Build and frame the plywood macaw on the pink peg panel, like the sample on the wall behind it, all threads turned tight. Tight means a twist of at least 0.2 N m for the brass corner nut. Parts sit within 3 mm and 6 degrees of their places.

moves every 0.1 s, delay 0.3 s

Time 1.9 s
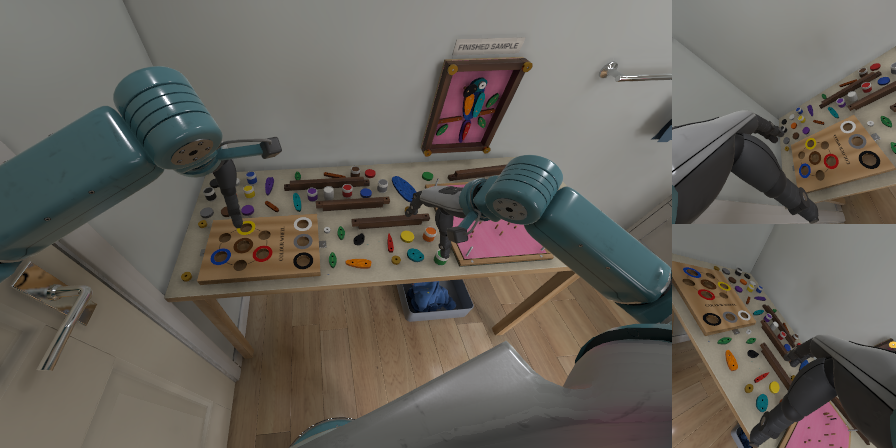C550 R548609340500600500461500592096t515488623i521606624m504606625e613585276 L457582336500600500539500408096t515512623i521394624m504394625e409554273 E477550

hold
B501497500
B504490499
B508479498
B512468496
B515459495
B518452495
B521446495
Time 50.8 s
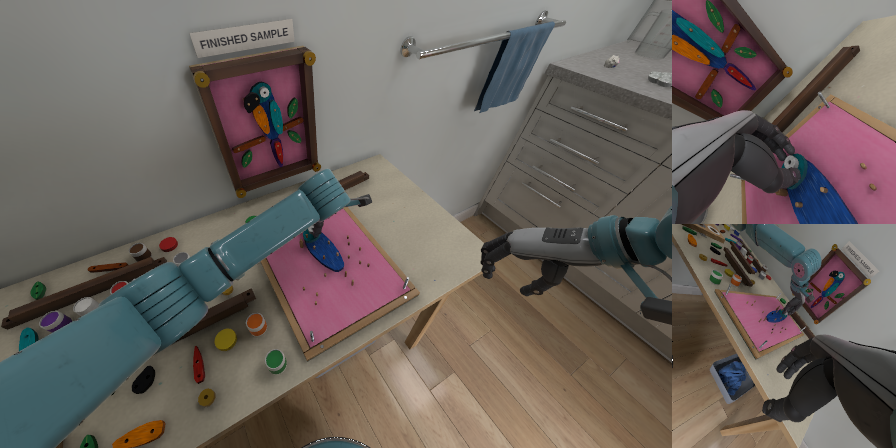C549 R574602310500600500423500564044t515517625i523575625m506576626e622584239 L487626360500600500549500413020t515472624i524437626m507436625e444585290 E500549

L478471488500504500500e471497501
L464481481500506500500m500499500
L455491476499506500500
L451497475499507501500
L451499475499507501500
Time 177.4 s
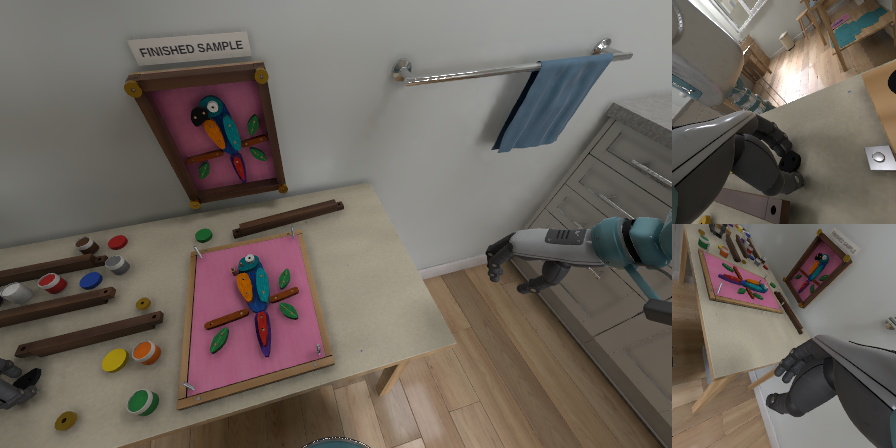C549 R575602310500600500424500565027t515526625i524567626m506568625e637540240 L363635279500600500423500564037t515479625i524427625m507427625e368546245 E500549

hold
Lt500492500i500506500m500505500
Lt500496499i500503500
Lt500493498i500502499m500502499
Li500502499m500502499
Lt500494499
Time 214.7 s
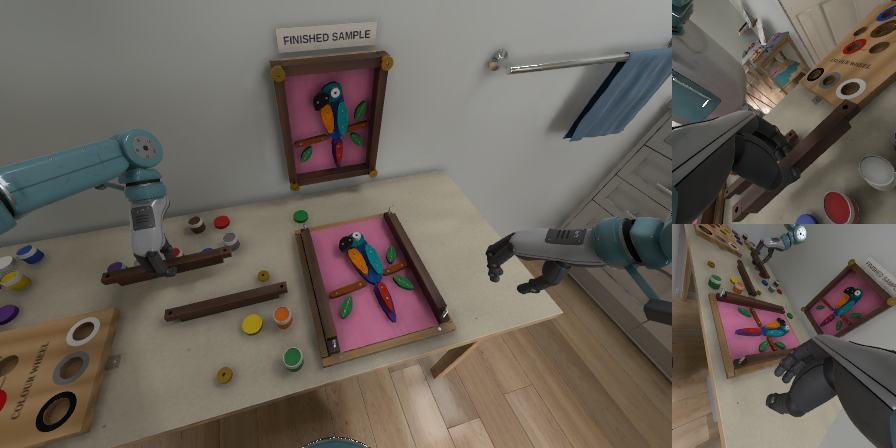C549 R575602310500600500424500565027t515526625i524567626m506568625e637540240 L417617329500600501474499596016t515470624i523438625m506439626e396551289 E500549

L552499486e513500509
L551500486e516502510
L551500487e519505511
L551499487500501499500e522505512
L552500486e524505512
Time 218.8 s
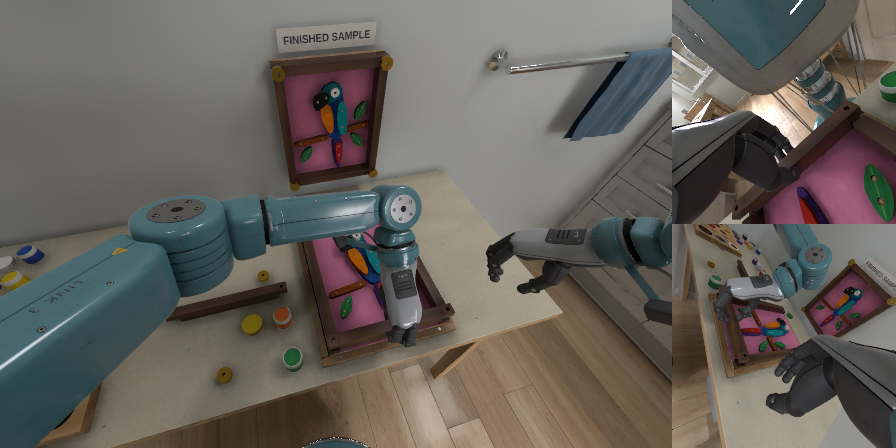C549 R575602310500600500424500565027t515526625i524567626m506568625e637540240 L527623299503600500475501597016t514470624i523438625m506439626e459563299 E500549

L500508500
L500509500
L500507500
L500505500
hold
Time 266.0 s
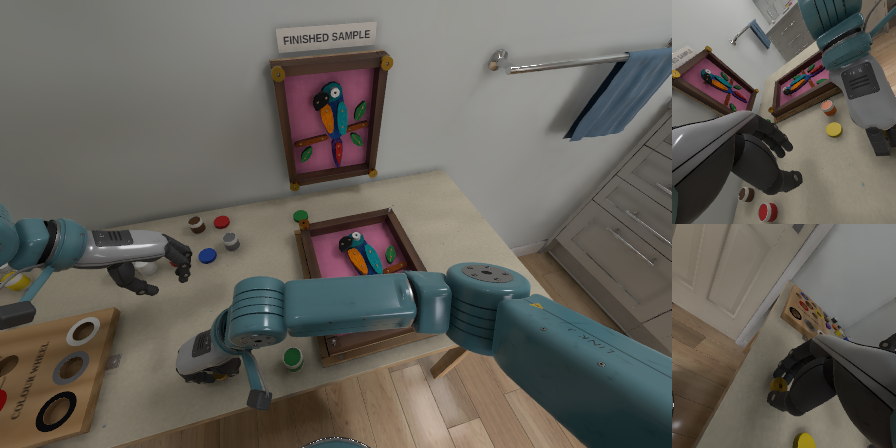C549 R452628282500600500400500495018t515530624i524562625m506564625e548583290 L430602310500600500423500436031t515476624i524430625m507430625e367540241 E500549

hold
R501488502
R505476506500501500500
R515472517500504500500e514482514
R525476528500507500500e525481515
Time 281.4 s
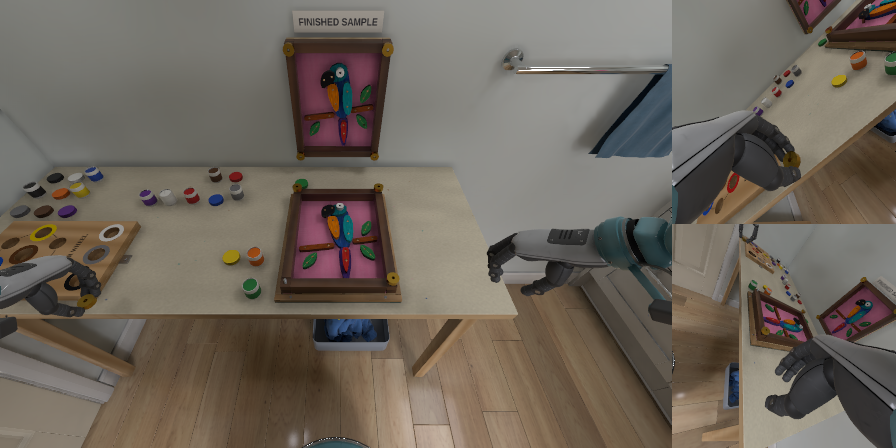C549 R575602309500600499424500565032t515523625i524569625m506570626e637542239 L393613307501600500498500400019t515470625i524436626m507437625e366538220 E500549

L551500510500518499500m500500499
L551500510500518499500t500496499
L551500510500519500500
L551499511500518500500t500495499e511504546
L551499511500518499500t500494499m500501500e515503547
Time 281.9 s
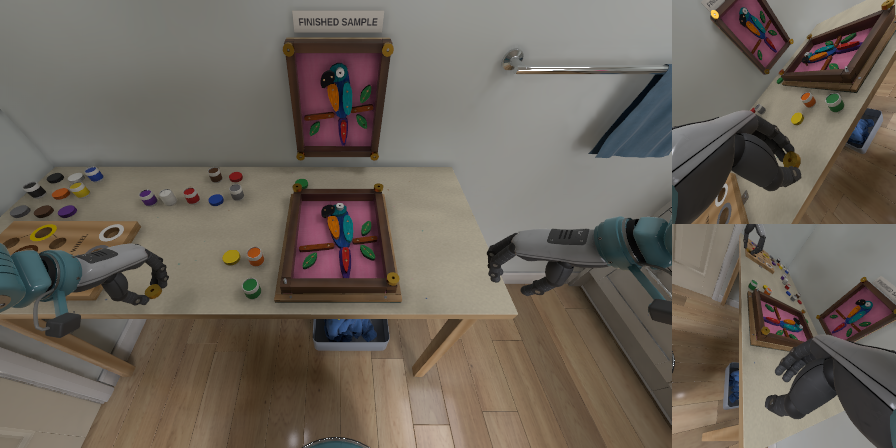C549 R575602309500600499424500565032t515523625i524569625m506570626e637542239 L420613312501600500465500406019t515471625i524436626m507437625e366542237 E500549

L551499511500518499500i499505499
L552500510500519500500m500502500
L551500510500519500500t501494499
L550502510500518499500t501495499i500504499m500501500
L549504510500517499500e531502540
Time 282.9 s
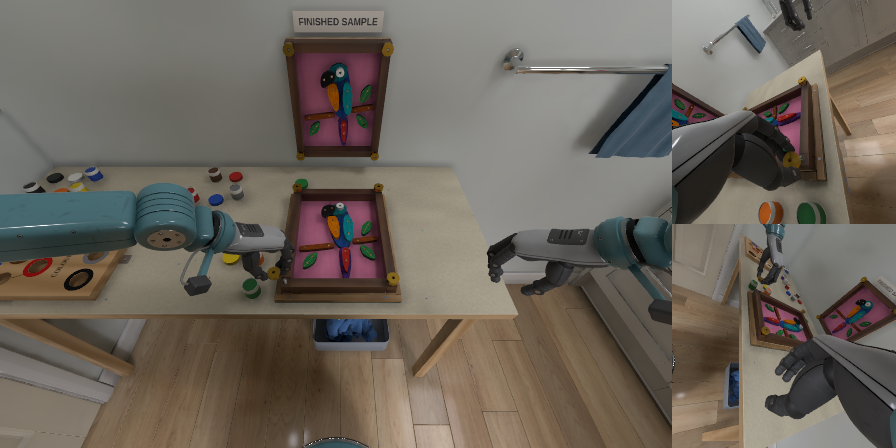C549 R575602309500600499424500565032t515523625i524569625m506570626e637542239 L472615322500600498415499447019t515471625i524436626m507437625e388547283 E500549

Lt501494499i499504499m500502499
Lt501492498i499505499
hold
Lm500502499
Li499506498
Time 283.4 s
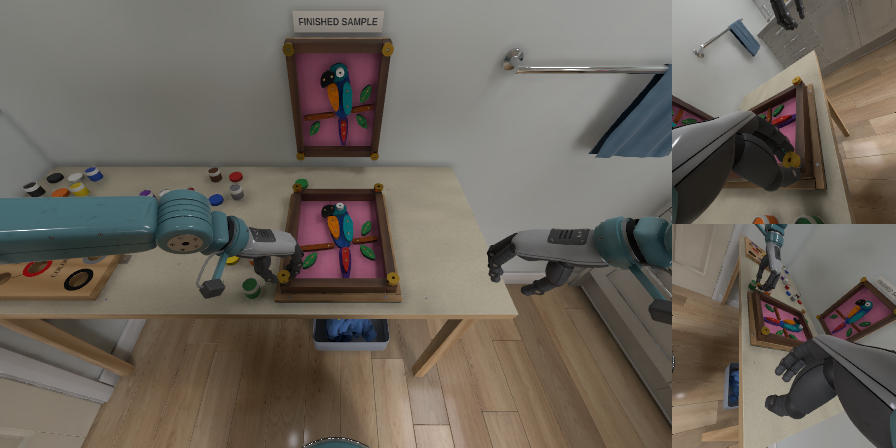C549 R575602309500600499424500565032t515523625i524569625m506570626e637542239 L475619323501600499414500450019t515471625i524436626m506437625e390549285 E500549

Lt500496499i500505499m500501500
L500500500502500500500t500495499
L500502501503501501500
L500504501
L500506500t501495499
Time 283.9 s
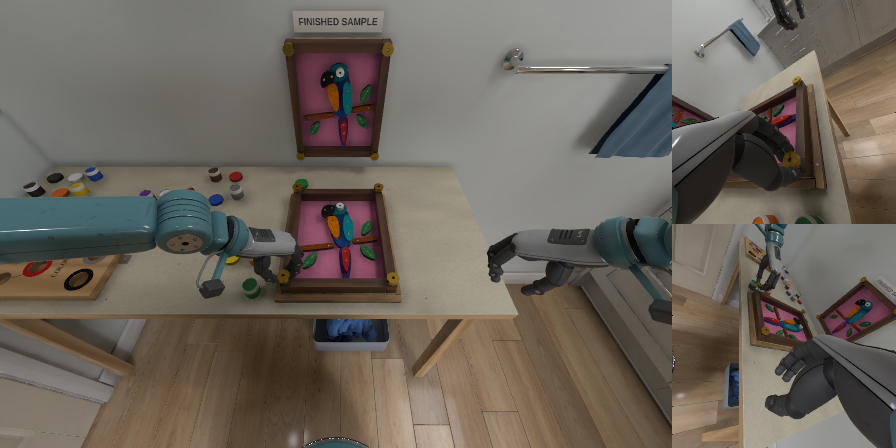C549 R575602309500600499424500565032t515523625i524569625m506570626e637542239 L475618323501600499414500450018t515470624i524436626m506438625e390549285 E500549

L500508500i499504499
L500508500
hold
hold
hold
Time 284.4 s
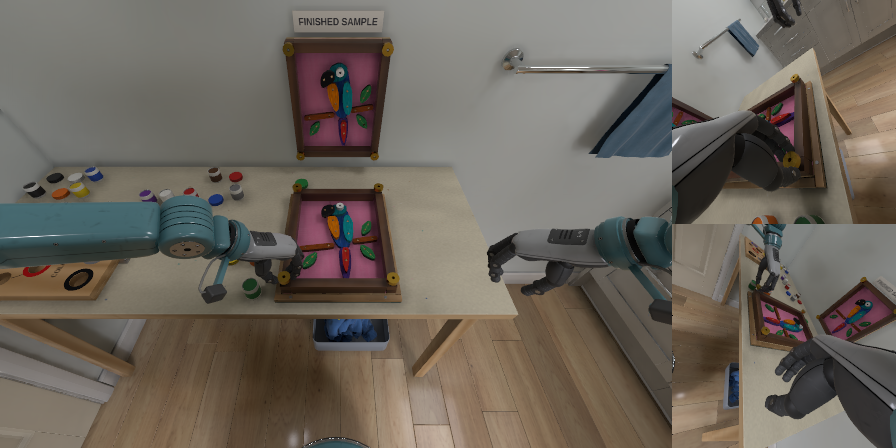C549 R575602309500600499424500565032t515523625i524569625m506570626e637542239 L475621323500600501413501450019t515470625i524436626m506437625e390550284 E500549

R495501501500491500500i500501500 Lt501497499i500503499
R490502503500482500500 Lt500499500i500501500m500501500
R486504505500473500500 Lt500501500i500499500m500499500
R484504505500468500500 Lt500502500i500498500m500498500
R482504505500466500500 L500494500t500502500i500498500m500497500
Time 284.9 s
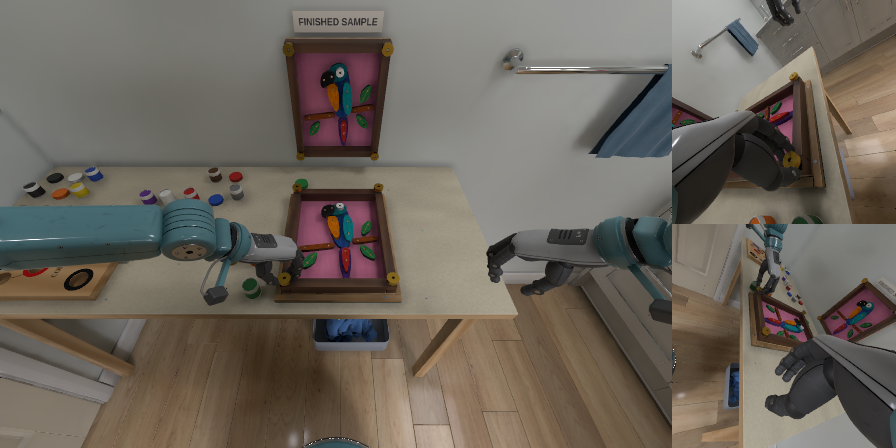C549 R574602309500600499421500561032t515523625i524570625m506570626e637542240 L475622323500600502413501450019t515470624i524436626m506437625e391551285 E500549

R482504506500465500500 L500487500500498500500t500503500i500497500m500497500
R482505506500465500500 L500480500500492500500t500505500i500495500m500495500
R481505506500465500500 L500478500500485500500t500504500i500497500
R481505505501465500500e475513538 L500484500500476500500
R482504505501465500500 L500493500499469499500i499500499
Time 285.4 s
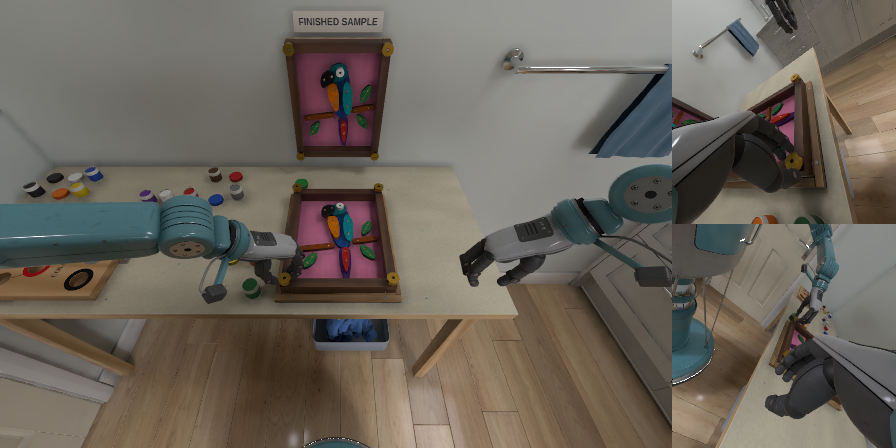C549 R566604312500600499400500509032t515523625i524570625m506570626e631553256 L475620323500600501414500449024t515473625i524433626m506434625e390550284 E500549

R482504506500466500500 L501497500500466499500t501500500e509512506
R482505506500466499500 L501499500500466500500
R482505505500465499500 L501500500500466500500
R482504505500465500500 L501500499500465499500
R481505505500466500500e465498528 L500500499500465499500e525512514
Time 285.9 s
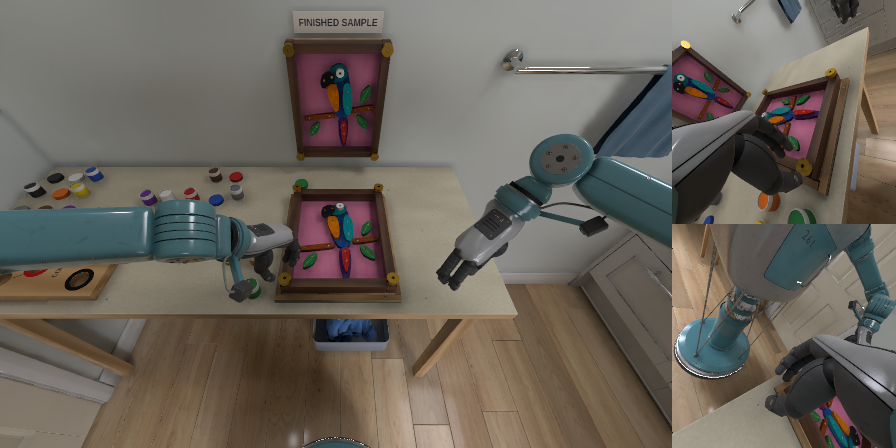C549 R556606315500600500415499448032t515523625i524570625m506570626e618561276 L475613323500600500444500417031t515477625i524430625m506430625e391553285 E500549

R481505506501466500500e466488527 L500500499500465500500
R482504506501465500500e467480526 L500501500500465500500
R482504505500465500500e466477525 L500502499499466500500
R482505505500466500500e465476522 L500505499499470500500
R482505506500466500500e463475519 L500507500500476501500e523509507
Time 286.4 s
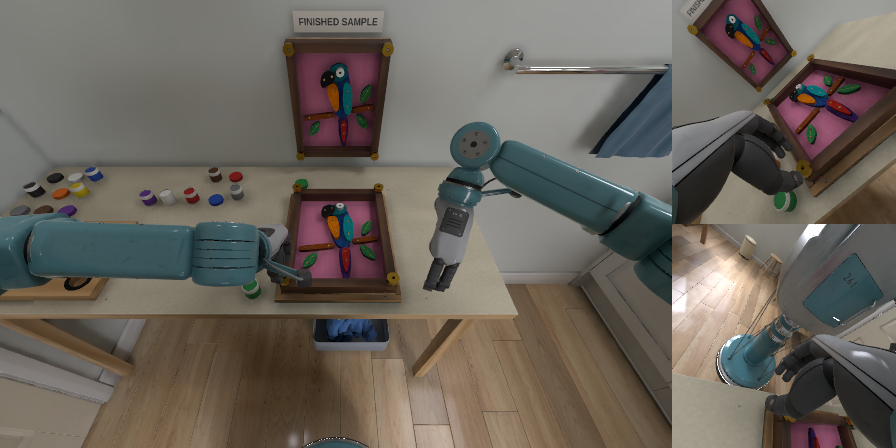C549 R547609318500600500463500407032t515523625i524570625m506570626e599561291 L475613323501600500504500400031t515477625i523430625m506430625e403559291 E500549

R481504506500465500500e462475516 L500506500500486501500e514502505
R482504505501466500500e463478512
R483505505501469501500e468486508
R486507504500473501500e474495504
R490508503500480500500
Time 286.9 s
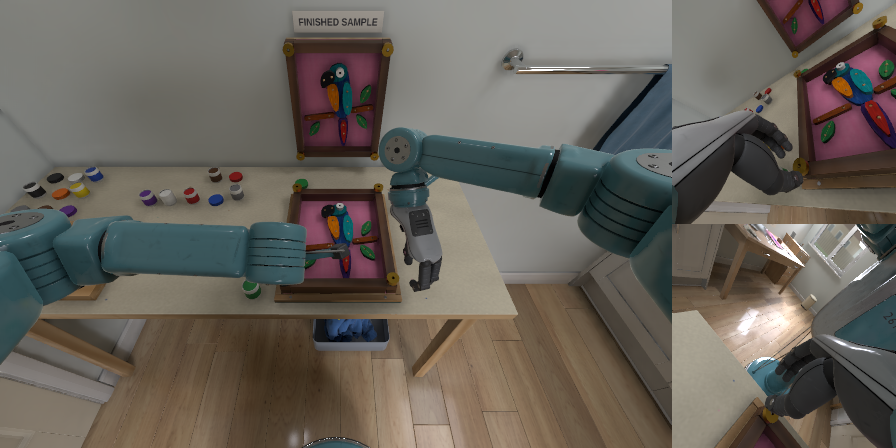C549 R537611321500600499525499403032t515523625i524570625m506570626e580549302 L475615323500600500549500413031t515477625i523430625m506430625e415565296 E500549

R494508502500488500500
R497505500500495500500
hold
hold
hold
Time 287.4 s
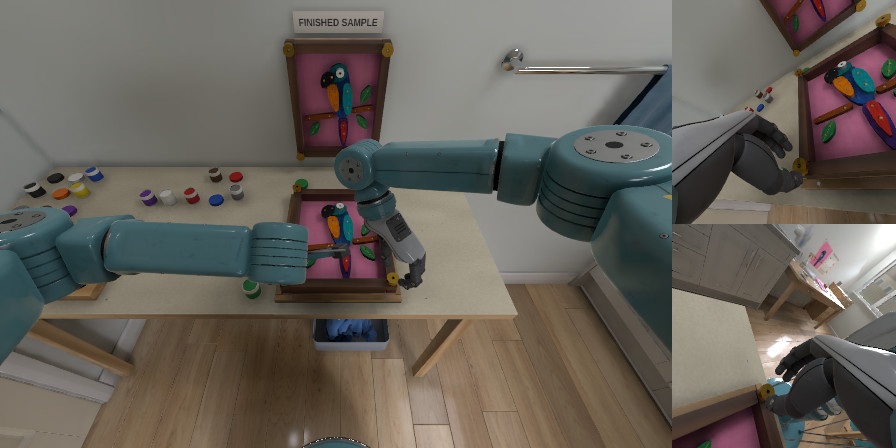C549 R531615323500600500563500423032t515523625i524570625m506570626e568546305 L475616323500600500550500413031t515477625i523430625m506430625e415564296 E500549

hold
hold
R499500500
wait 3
R501510500500499500500i500499500 L500509499
R501518500 L501518499500499500500
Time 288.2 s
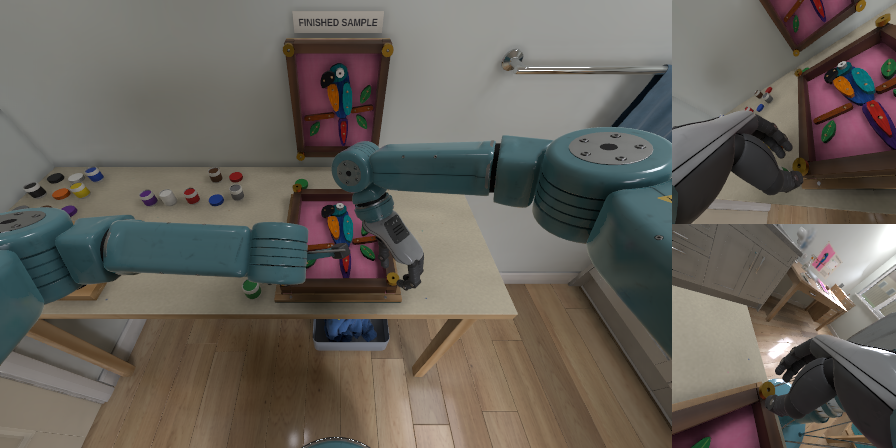C549 R530615323500600500564500423032t515523625i524570625m506570626e567546305 L475616323500600500550500413031t515477625i523430625m506430625e415564296 E500549

R501518500 L501518500
R500512500 L500512500
hold
hold
hold
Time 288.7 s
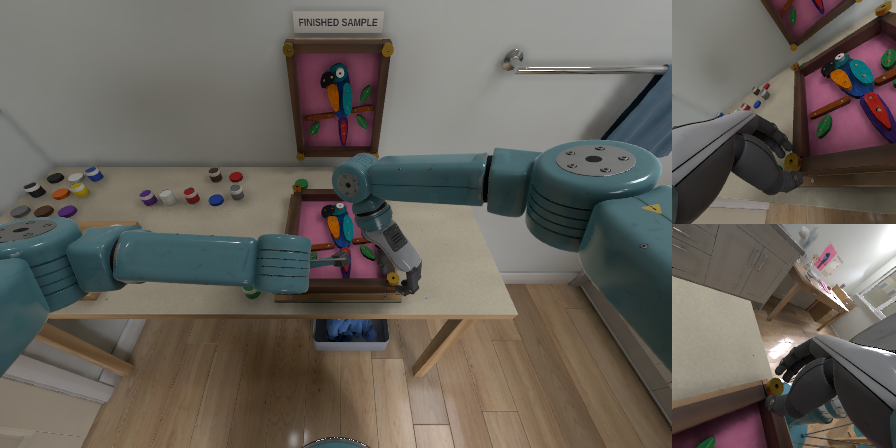C549 R530622323500600500565500424032t515523625i524569625m506570626e566549304 L475621323500600500550500414031t515477625i523430625m506430625e416567295 E500549

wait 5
Rt500506500i500495500m500494500 Lt500494500i500505500m500505500
Li500509500
Rt500506500i500495500m500494500 Li500504500m500505500
Rt500505500i500495500m500495500 Lt500495500i500505500m500505500
Rt500505499i500498500m500498499 L500500500t500498499i500502499m500501499
Rt501511496i499496498m500496497 Lt500493498i500504499m500502499
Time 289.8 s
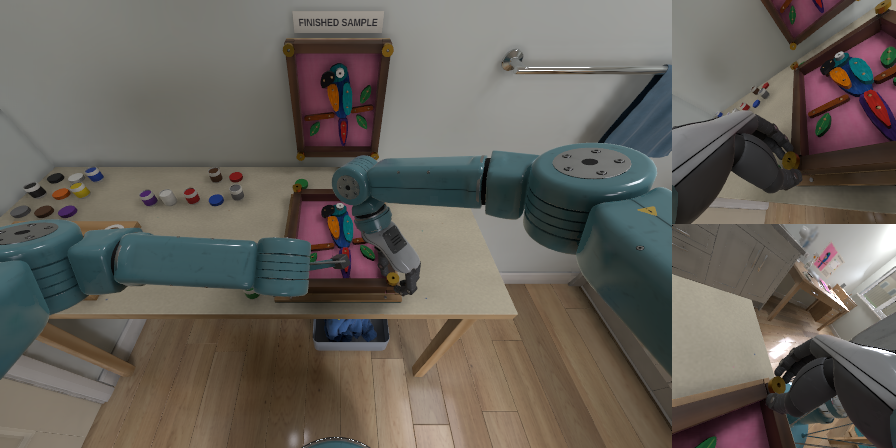C549 R530622323500600500565500424024t515527625i524566625m506566626e566550304 L475622322500600500550500414023t515473625i523434625m506434625e415568295 E500549

R500501500t502517494i498493497m500494496 Lt501488496i499506498m500504497
Rt501515496m500495498 Lt501487496i499507498m500505498
R501500500500512500500t501516495m500495498 L500499501501512500500t501487496i499507498m500505498
R501500500501534500500i499492498 L500499501501534500500t502489497
R500500500500550500500t502516495m499494498e521506497 L500499501500550500500t502488497e459476489
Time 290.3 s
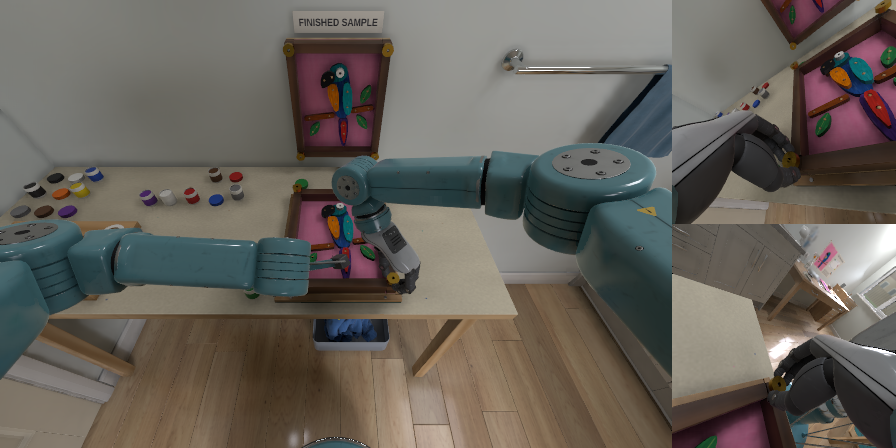C549 R530622323500600500565500424018t515530624i524564625m506562624e566550304 L475622322500600500550499414018t515470624i524436625m506437624e415568294 E500549

R500500500500555500500t504516495 L500499500500555500500t502486496i499508498m500505499
R500500499500556500500e537504493 L501499500500556500500t502484495i499509497m500505498e460472483
R501500499500556501500t504513496i499494498m500496498 L501500499500556500500t502483495m500506498
R501500499500553501500t504515495i499493498m500496498 L501500499499554499500i498510497
R500500499500549501500t504516495m500495498e542500484 L501500498499549499500e492467500
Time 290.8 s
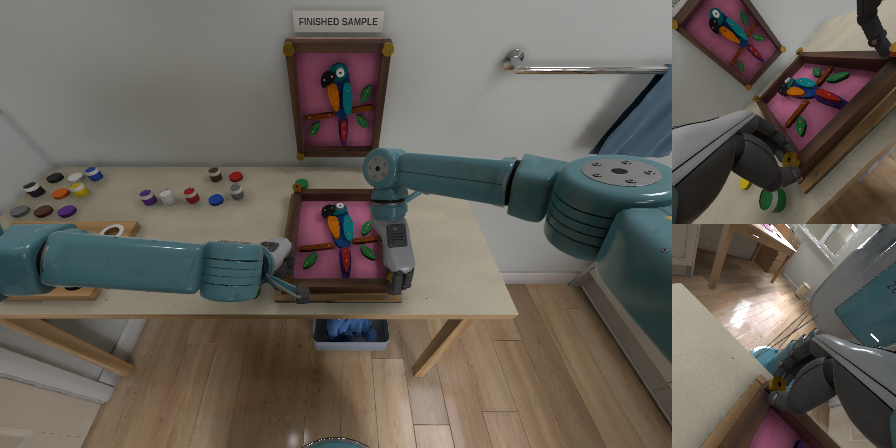C549 R530622323501600501499501400017t514531624i524563625m506561624e573553303 L475622323500600500481500402017t516469624i524436625m506438625e401560290 E500549

R500499499499542501500 L501500498500542499500
R500499499500533501500 L501500498500533499500
R500500499500527501500 L501500498499528500500
R500500499500526500500e521495489 L501500499500526500500e508494507
R500499499500527500500 L501500498500527500500e501517500
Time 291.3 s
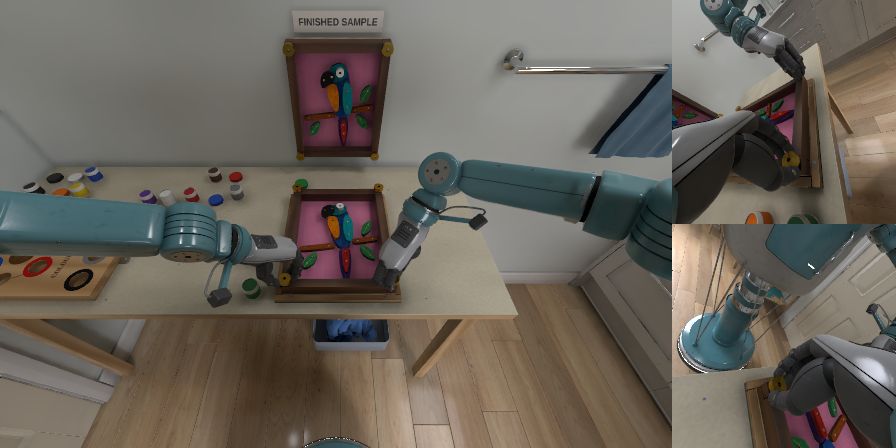C549 R530622323500600500423500437017t514531624i524563625m506561624e595554296 L475622323500600500413500451017t516469624i523436625m506438625e393544287 E500549

R499499499500527500500 L500499498500528500500t501486496e500529498
R499500498500528501500 L500499498499530500500t501484495i499511497
R500500499501532500500t503514496m500497499 L501500497499534500500
R500500499501536500500t504516495i498492498m500496499e513480493 L501500497500536500500
R500500499500535500500 L501499497500536500500t502483495
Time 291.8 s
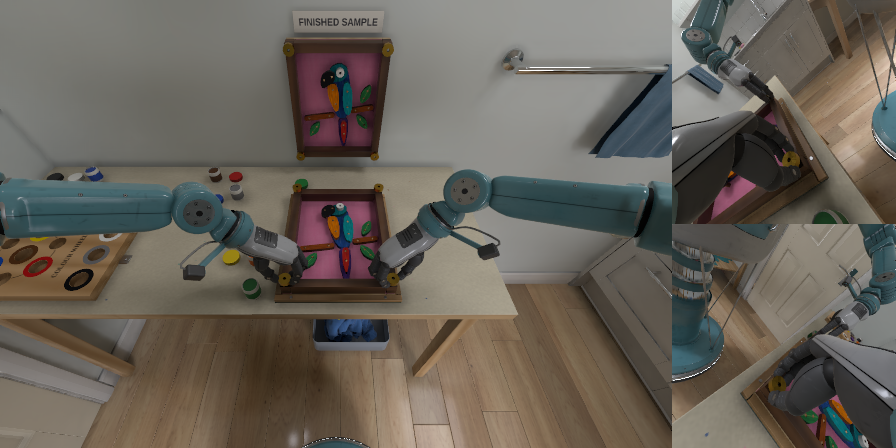C549 R530622323500600500402500481017t514531624i524564625m506561624e605551290 L475622323500600501400500497017t516469624i523436625m506438625e396544289 E500549

R500500498499533501500e509498492 L500499497500534501500
R499500498499533500500e512522486 L500499497500534501500
R499500499500536500500 L500499497500537501500
R500500499500542500500 L500500498499542501500t503484495i499509497e538500516
R499500500500548500500 L499500498500548501500
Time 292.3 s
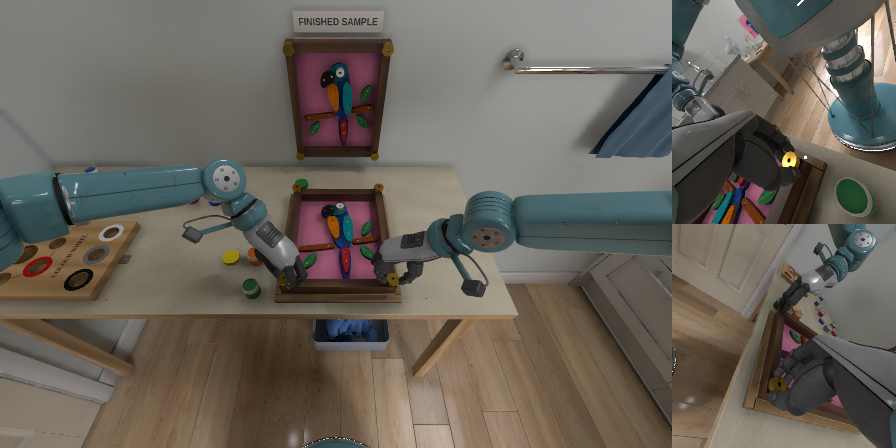C549 R531622323500600500408500540017t514531624i523564625m506562625e612545286 L475622323501600501417500555017t515469624i524437625m506438625e405552294 E500549

R499500500501553500500 L499499498500553502500t503485495i499508497m500505498
R499500500501556500500 L499499498500555502500m500504498e545496511
R499499500501545500500 L499499499500544502500i498507498
R500499500500523500500 L498499499500523501500t502483495
R500499501500507499500 Lt501482494i498509497m500504498
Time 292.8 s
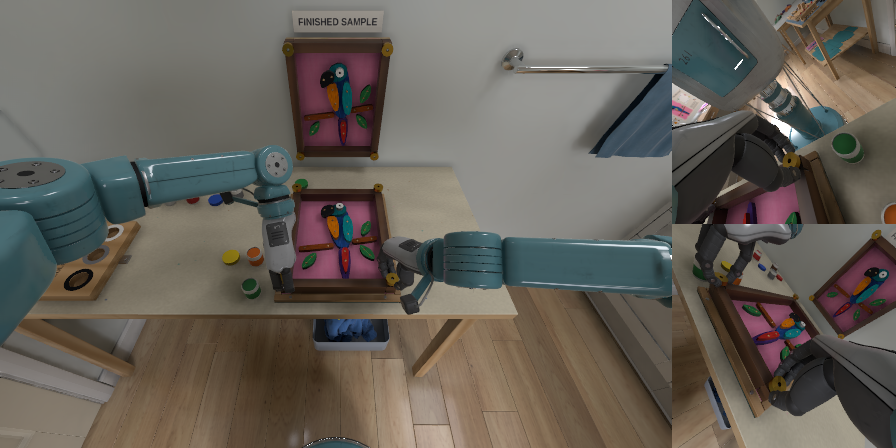C549 R530622323500600500467500594017t514531624i523564625m506562625e611560283 L476622323501600500485500599017t515471624i524438625m506439625e424553302 E500549

hold
Rt504514496i499492497m500496498
Rt502507498i500496499m500498499 Lt500491498i499505499m500502500
Rt499500500i500500501m500500501 Lt501500500i500499500m499500500
Rt500499500i500501500m500501500 Lt500501500m500499500
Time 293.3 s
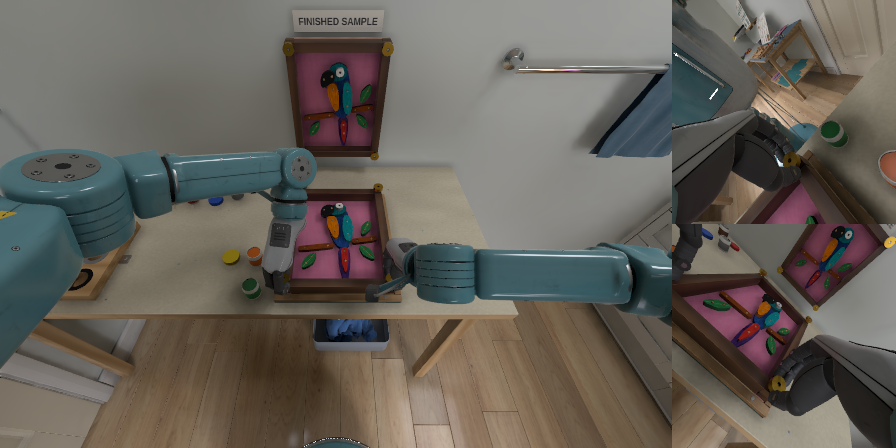C549 R530622322500600500497500600017t515531624i523564625m506561625e604567286 L476622323501600500514500599017t516470624i523437625m507439624e433551304 E500549

R500500500t500499500i499502500m500502500 Lt500501500i500498500m500498500
Rt500499500i500503500m500503500 Lt500501500i500498500m500497500
Rt500498500i500503500m500504500 Lt500502500i500497500m500497500
Rt500497500i500503500m500504500 Lt500503499i500497500m500496500
hold
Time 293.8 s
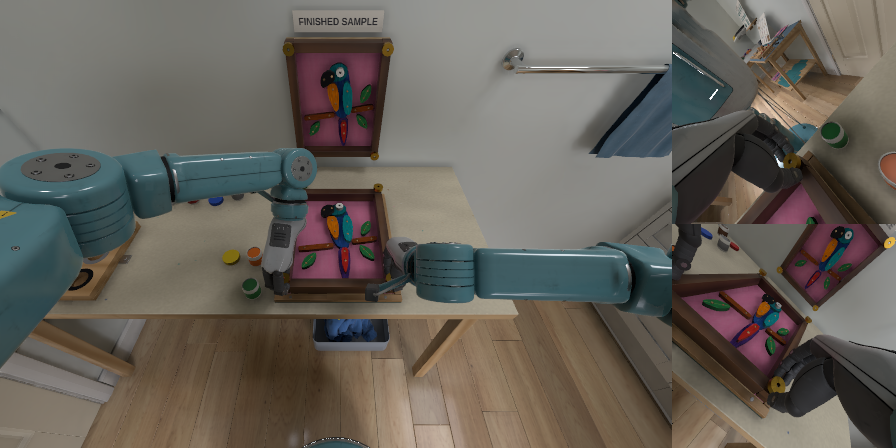C549 R530622323500600501497499600022t514528624i523565626m506563625e604567286 L475622322501600500514500599022t516473625i523435625m506437625e433551304 E500549

Rm500503500 Lt500501500i500498500m500497500
Rt501499500 Lm500498500
R500500500500488500500 L500500500500488500500t499500500
R500500500500466500500 L500500500500467500500m500499500
R500500500500451500500i501500500e529474486 L500500500500452500500e463501492
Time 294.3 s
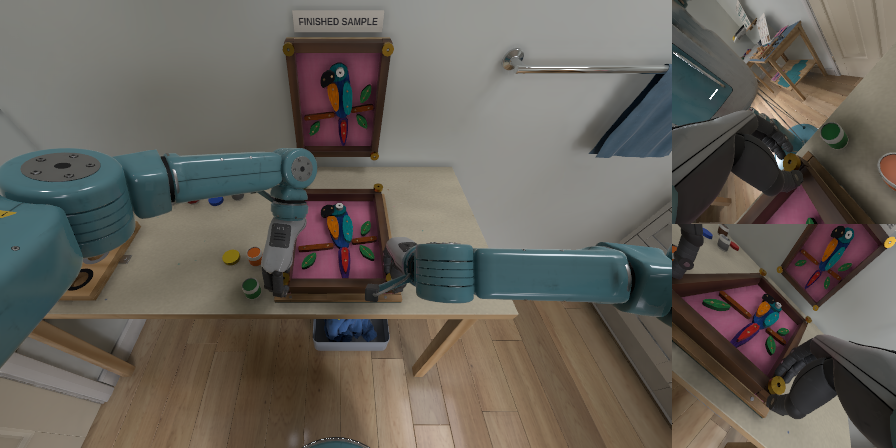C549 R530622323500600500497500600029t514525624i523569626m506568625e604567286 L475622322500600500514500599029t516476624i523432625m506433625e433551304 E500549

R500501499499447500500 L500500500500447500500
R500500500499450500500 L500500501500450500500
R500499500500456501500 L499501500500456500500e461499485
R500499501500461501500 L499500500500461499500
R501500501500464500500 L500499500500464499500
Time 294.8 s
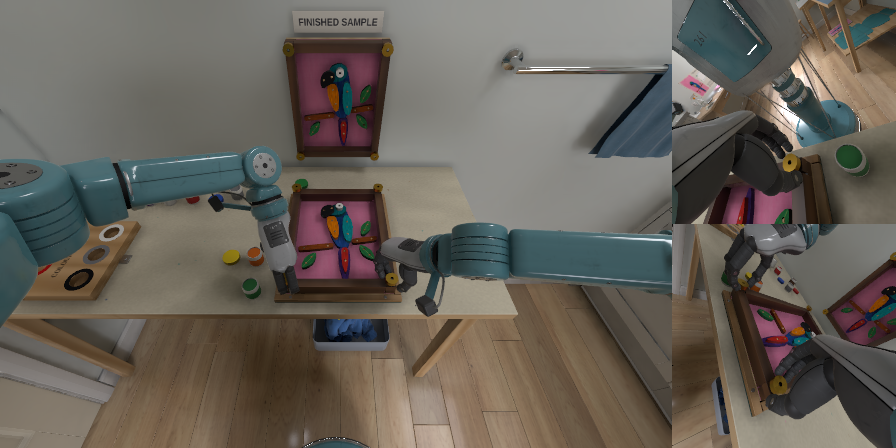C549 R530623322501600500434501575029t515525624i524569626m506569625e613558282 L475622323500600500448500586030t515476624i524431625m506431625e419552301 E500549

R500500502500465500500 L500500500500465499500e473493486
R500500501500464500500e490511507 L500500500500464500500
R499499499500462501500 L500500500500463500500
R499500498499463501500 L500500500500464500500
R499499499500467500500 L499500500500467499500
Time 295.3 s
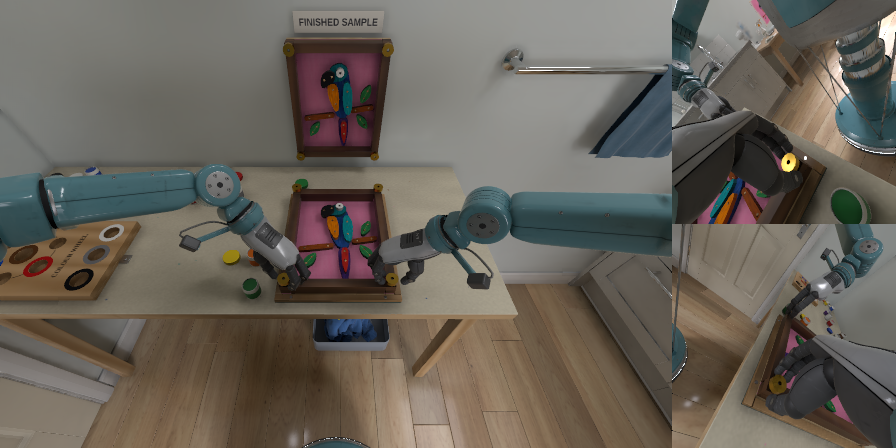C549 R531622323501600501401501516029t515525624i524569626m506569625e612548286 L475622323500600500405500532030t515476624i524431625m506431625e402551293 E500549

R499500499500469500500 L500500500500470499500
R500500500500470500500 L500500499499471500500
R500501500500471500500 L501500499499471500500
R500500501500469499500e474499514 L500500499500468500500
R500500500500464499500 L500500500500463500500
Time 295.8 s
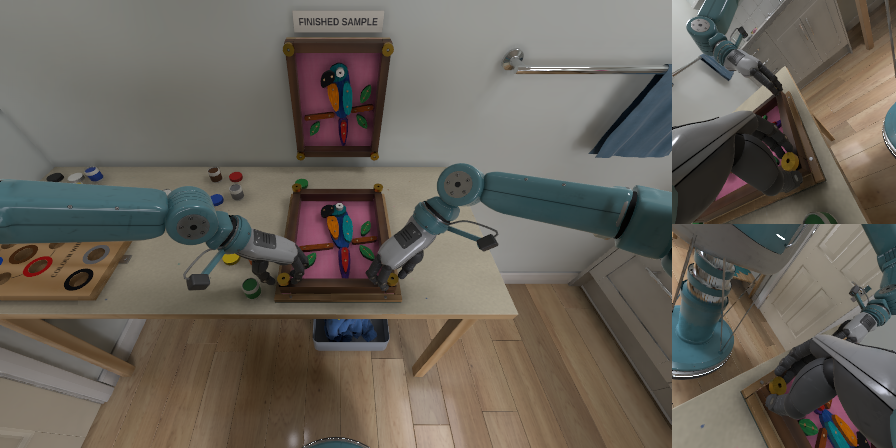C549 R530622323500600500410500456029t515525624i524569626m506569625e603555291 L475622323500600500404500473030t515476624i524431625m506431625e394543289 E500549

R499500500501457500500 L500500502501456500500
R499500500501450500500e457495516 L500500503501449500500
R500500501500446499500e454489515 L500499502501445499500
R500500501500445499500 L500499501501444499500
R500500500500445499500e465492507 L500500501501444500500
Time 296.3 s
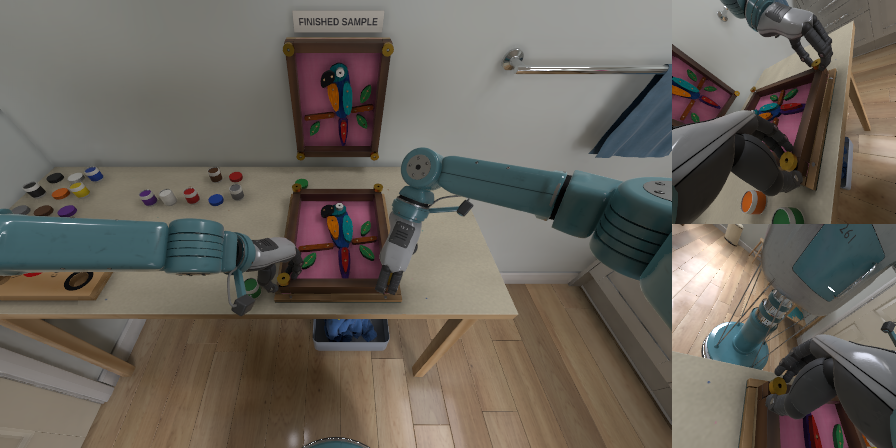C549 R530622323499600500458500409029t515525624i524569626m506569625e588556299 L475622322499600499442499419030t515476624i524431625m506431625e392551286 E500549

R500500500501445500500 L500500500500444501500
R500500500501453500500 L500500499500453501500e542520512
R500501500500473500500 L501501499500474501500
R500500500
hold
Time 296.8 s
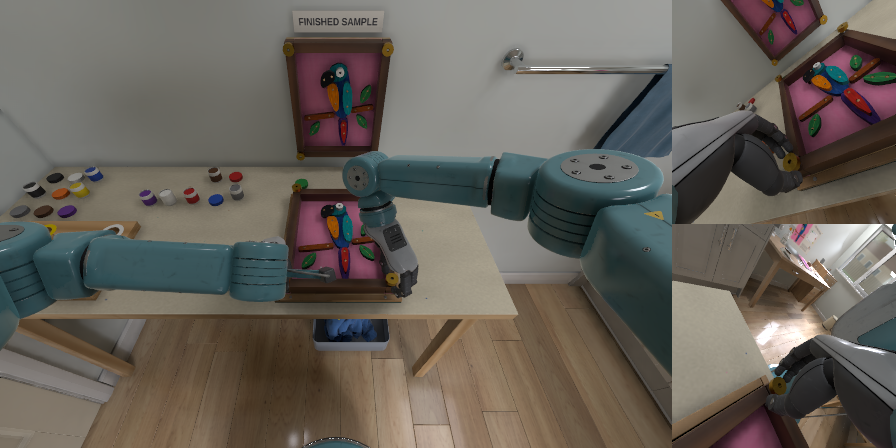C549 R530622323499600500553501415029t515525624i524569626m506569625e568552304 L475622323501600500537500407030t515476624i524431625m506431625e409566292 E500549

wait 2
Rt500501500i500497500m500499500 Lt500499500i500501500
Rt500505500i500494500m500495500 Lt500496500i500504500m500504500
Ri500494500 L500500500500499500500
Rt500504500i500495500m500495500 Lt500496500i500504500
Rt500499500i500498500m500498500 Lt500497500i500504500m500504500
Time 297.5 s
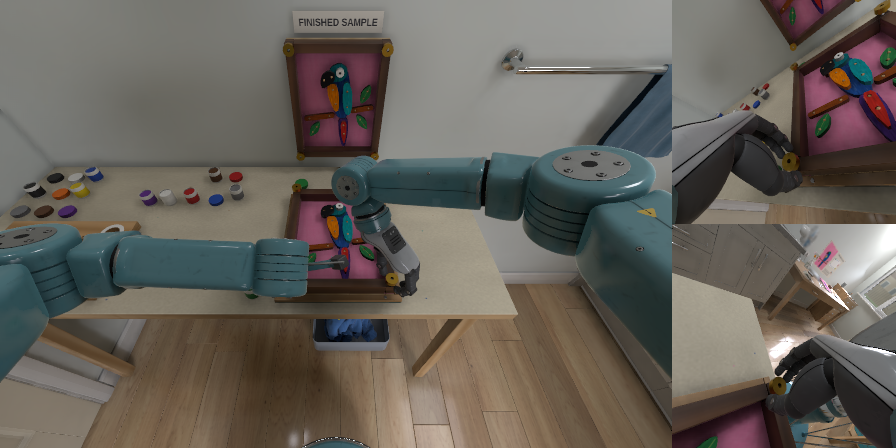C549 R530622323500600500565500424029t515525624i524568626m506569625e566551304 L475622323500600500550500413030t515476624i523431625m506431625e415569294 E500549

Rt501506498i499496498m500499499 Lt500497500i500504500
Rt501513497i498493498m500496498 Lt500499500i500501500m500499500
Rt502519495i498491497m500493497 Lt500493498i499504499m500501499
Rt502517495 Lt501486496i499507498m500505498
Ri499490497 Lt502483495i499509497m500507498
R500500500500501499500t502512497i499492498m500496499 L500500500500502500500
R500500500500518500500 L500500500500519500500i499509497
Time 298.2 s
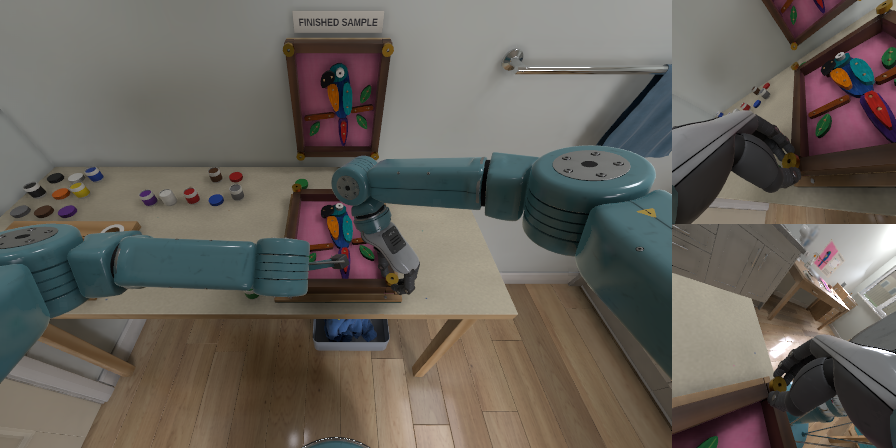C549 R530622323500600500564500424018t515530624i524563626m506562624e566551304 L475622323500600500550500414018t515470624i524436626m506437624e415569294 E500549

R500500500500540500500e514505498 L500500500500540500500t501489497i499507498m500504499
R500500500500552500500 L500500500500552500500
R500500500500555500500 L500500500500555500500t501488497i499508498e457473483
R501500500500556501500 L500500500499556500500t501486496m499505498
R501500500500555501500e544503488 L500500499499555500500t502484495i498510497m499506497
R500500500500551500500 L500501499499552499500t502484495
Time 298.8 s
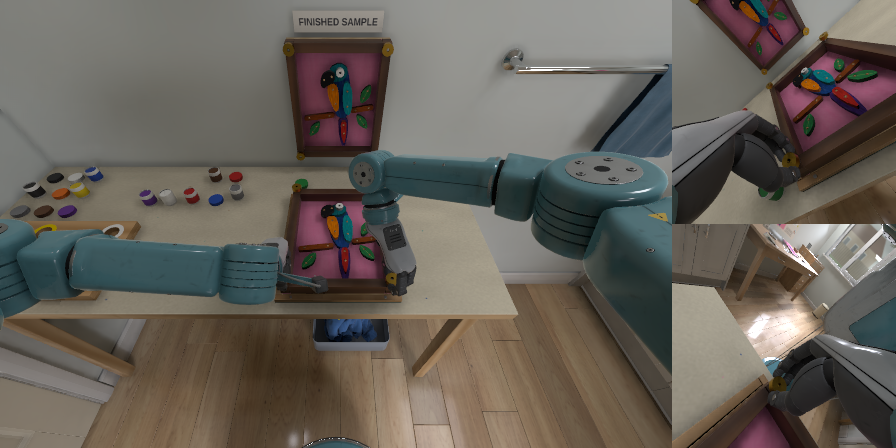C549 R530622323500600500523500403018t515530624i524562626m506562625e571553303 L475622323500600500505500400017t515470624i524437625m507438625e404563290 E500549

R500500500500547500500 L500501499499547499500e495467503
R500500500500539501500t503515496i498491497m500495498 L500500499499539499500
R500500500500532501500t502510498i499493498m500497499e527497487 L500500499500532500500
R500500500500528500500 L500500500500528500500e510485509
R500500500500528500500t502510497 L500500500500528500500e504506503
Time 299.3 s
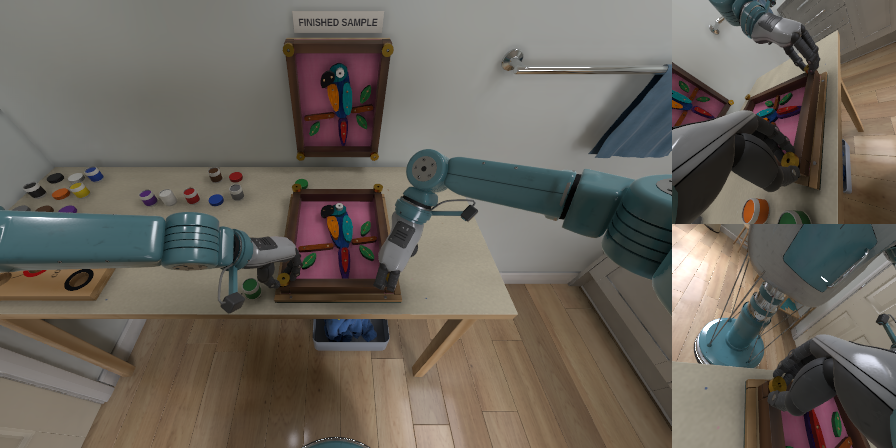C549 R530622323501600501433501425018t514530624i524562626m506562625e592555297 L475622323499600500421500438017t515469624i524436626m506438624e392548286 E500549

R500500500500528500500 L500500500500528500500e502523500
R500500500500529500500t502510497 L500500499500530500500
R500500500500532500500 L500500499500533500500
R501500500500536500500t503511497 L500500499500537500500
R501500500500537500500 L500500499500538500500
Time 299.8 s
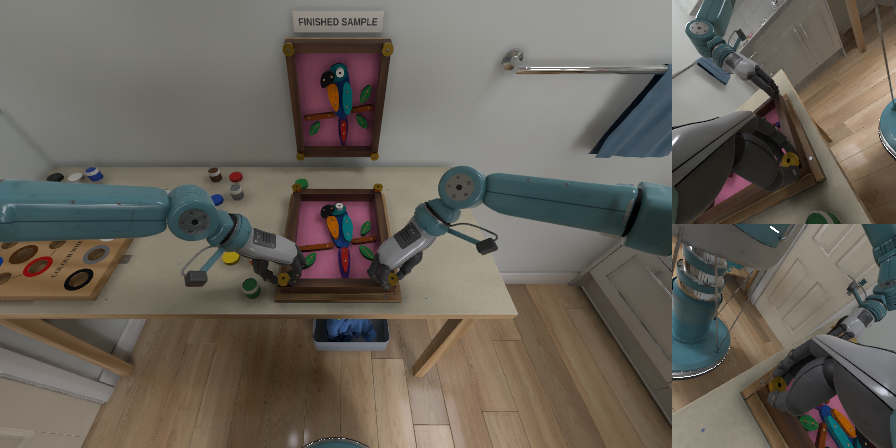C549 R530622323500600500404501471018t515529624i524562626m506562625e604553290 L475622323500600500401500487017t516469624i524436626m505438624e394545289 E500549

R500500499500536501500t503513497i498492498m500495498e511497490 L500500499500536500500
R500500499500535501500t503515496i498490497m500494498e510515487 L500500499500536500500
R500501499500537500500t503516495 L500499499500538501500
R500501499500542500500 L500499499500541501500e537499517
R500500500500548500500t503515496i498491497 L500500499501547501500
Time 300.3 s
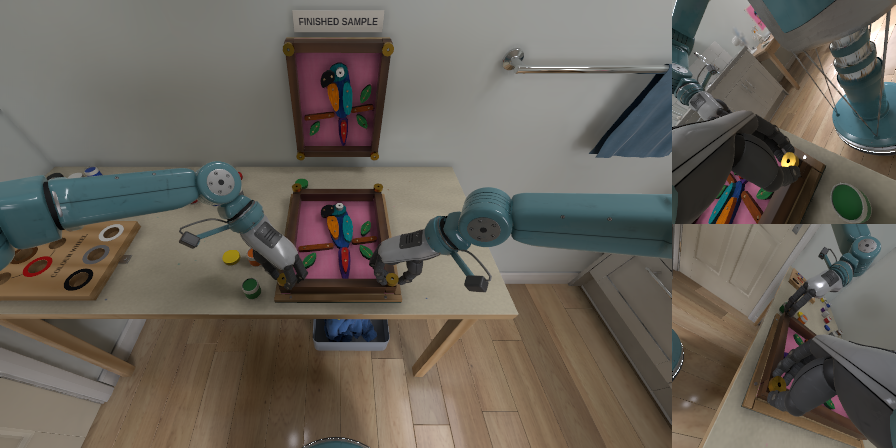C549 R530622323501600500405501532018t515530624i524563626m506562625e613549285 L475622323501600500413501548017t516469624i524437625m505438624e404553294 E500549

R499500500500553500500t504514496 L500500499501552501500
R499500500500555500500 L500499499501555501500e545492512
R500500500501546500500t504514496m499495498 L500499499500546501500t500483495m501505498
R500500500501525500500 L499499499500525501500
Rt503514496
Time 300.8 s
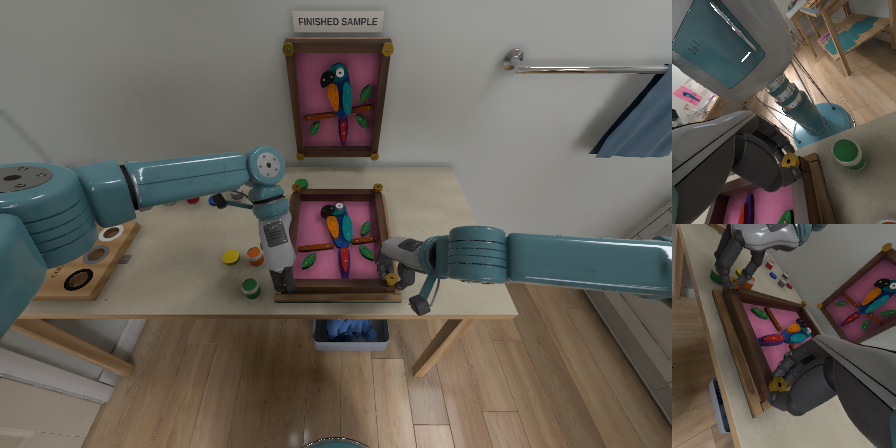C549 R530622323500600500456500590017t514530624i524562626m507562625e611562282 L475622323501600500473500596017t516470624i524437625m505439624e423553302 E500549

R499500500500502499500
L499499500501500501500
hold
Rt502508498i499495499m500498499 Lt500490497i499505498m500502499
Rt500501500i500499500m500499500 Lt500499500i500501500m500501500
